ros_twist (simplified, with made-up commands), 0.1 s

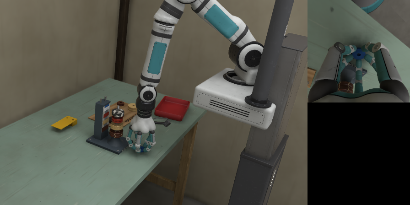R 348 236 24, 0 -1 -100, 30 95 -1, 32, tips 0 -23 147, 23 -7 146, 14 20 146, -14 20 147, -23 -7 146. Camera -269 1315 789, 43 -80 -41, -85 -52 12

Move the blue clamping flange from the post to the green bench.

twist: {linear: {x: 0.007, y: -0.001, z: -0.020}, angular: {x: 0.00, y: 0.00, z: 0.00}}
gripper: {position: 0.017}
thumb: {thumb_x: 0.000, thumb_y: 0.000, thumb_z: 0.000}
index: {index_x: 0.000, index_y: 0.000, index_z: 0.000}
middle: {middle_x: 0.000, middle_y: 0.000, middle_z: 0.000}
ring: {ring_x: 0.000, ring_y: 0.000, ring_z: 0.000}
little: {little_x: 0.000, little_y: 0.000, little_z: 0.000}
